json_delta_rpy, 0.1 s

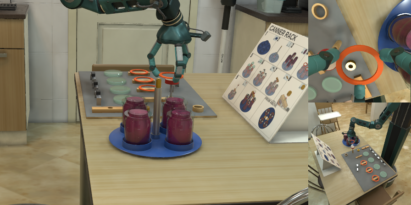R 414 -266 143, -1 1 -100, -90 -44 0, 66, tips 0 -42 152, 36 21 152, -35 20 152. Base. Camera -175 -1592 509, 36 88 -30, 93 -36 5

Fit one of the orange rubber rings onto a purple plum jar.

{"arm": {"position": {"x": 0.5, "y": -18.5, "z": -1.4}, "rotation": {"roll": -0.2, "pitch": 0.0, "yaw": -6.2}, "grip": 0.34}}
